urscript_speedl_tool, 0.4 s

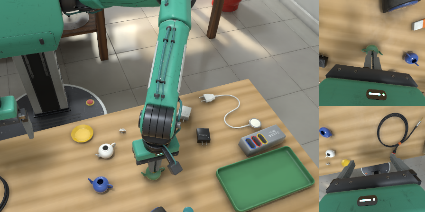R -342 641 420, 0 100 0, -95 0 -30, 110. L 28 756 417, 0 100 1, -95 0 -30, 4. Camera 806, 4 76 64, 100 -6 0

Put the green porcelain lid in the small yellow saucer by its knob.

speedl(in_tool([0.000, 0.000, 0.000, 0.00, 0.00, 0.00]), a=5) # right
rq_move(0) # right
speedl(in_tool([-0.002, 0.001, -0.022, 0.00, 0.00, 0.00]), a=5) # left
rq_move(247) # left
